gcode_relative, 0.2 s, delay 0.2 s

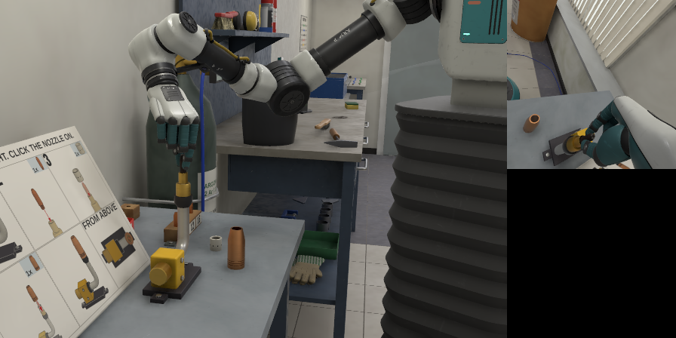R 488 -378 1035, 0 0 -100, 34 94 0, 1, tips 15 35 124, 16 57 126, 6 45 64, -10 41 56, -22 41 51. Base. Camera 1182 364 1256, -75 -62 -23, -64 77 2

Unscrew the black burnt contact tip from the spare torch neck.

G91 G1 X-0.1 Y0.1 Z-0.3 A0.1 B0.0 C0.3 S0.0
